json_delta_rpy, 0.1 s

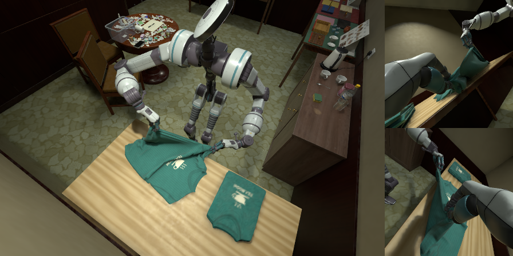R 502 -154 1020, 10 -1 -100, 1 100 -1, 0, tips 15 58 150, 30 71 156, 5 76 157. L 365 262 854, 62 -54 -57, -43 37 -82, 0, tips 23 -57 152, 31 -75 158, 7 -64 156. Base. Camera 985 370 2012, -51 -24 -83, -49 87 5

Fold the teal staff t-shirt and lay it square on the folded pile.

{"left": {"position": {"x": -1.2, "y": 1.3, "z": 0.5}, "rotation": {"roll": 0.0, "pitch": -0.3, "yaw": 0.0}}}
